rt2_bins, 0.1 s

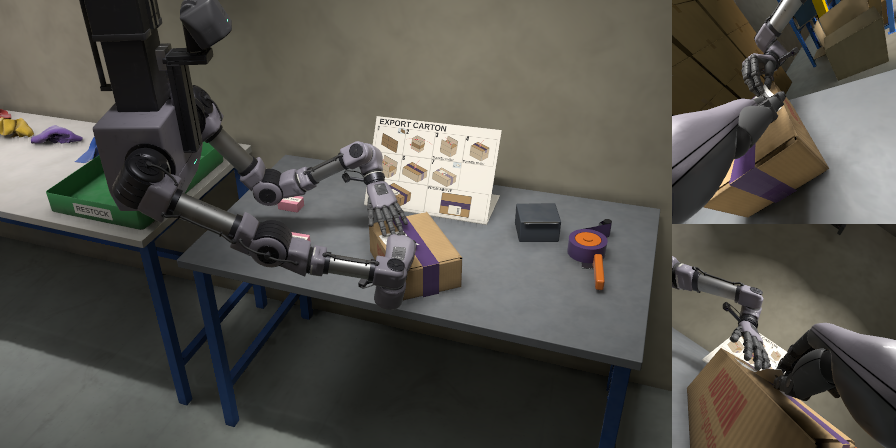R 640 9 906, 12 84 -53, 7 53 85, 0, tips 15 40 124, 21 53 125, 5 52 125, -12 43 56, -28 40 51. L 575 172 863, 7 -17 -98, -36 91 -18, 29, tips 56 -104 75, 30 -143 97, 5 -152 103, -20 -144 98, -44 -122 85. Base. Camera 719 -1645 2043, -13 84 -54, 99 11 -7

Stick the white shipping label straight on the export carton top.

0 127 129 127 128 128 128 255 128 128 128 128 128 128 128 128 128 128 128 128 128 128 128 131 122 127 128 128 128 178 128 128 128 128 128 128 128 127 126 128 128 128 128 128 128 128 128 128
